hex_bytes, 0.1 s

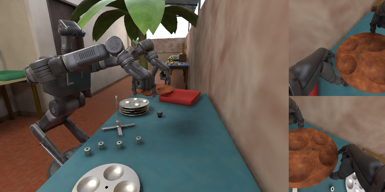R -7 183 630, 4 99 9, 90 0 -45, 50, tips 13 3 125, 13 92 125, 6 43 72, -10 40 64, -22 39 58. L 81 183 792, -5 100 -8, -87 0 50, 53, tips 12 0 124, 13 -91 125, 6 -44 73, -9 -40 65, -21 -39 58. Base. Camera 407, -1 30 96, 100 3 0

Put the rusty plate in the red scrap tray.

8008008008008008008488008008008008008008008008008008008008008008008008008008008008007AC8008008008008008008008008008008008008008008008998B48BA
